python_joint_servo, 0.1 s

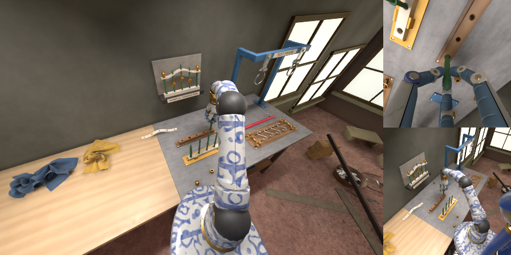R joints 16 44 0 70 0 66 -28, 608 -160 127, 0 -1 -100, 98 20 0, 9, tips 0 -13 146, 11 7 147, -11 6 146. Torso joints 503. Base. Camera 18 131 728, 67 -17 -72, -24 -97 0
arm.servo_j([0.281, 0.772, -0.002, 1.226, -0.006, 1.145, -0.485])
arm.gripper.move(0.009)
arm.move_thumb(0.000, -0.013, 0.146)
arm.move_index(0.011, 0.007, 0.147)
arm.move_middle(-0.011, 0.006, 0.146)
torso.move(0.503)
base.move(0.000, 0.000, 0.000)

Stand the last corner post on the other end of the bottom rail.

arm.servo_j([0.281, 0.751, -0.001, 1.208, -0.006, 1.183, -0.485])
arm.gripper.move(0.000)
arm.move_thumb(0.000, -0.010, 0.145)
arm.move_index(0.006, 0.004, 0.144)
arm.move_middle(-0.006, 0.004, 0.144)
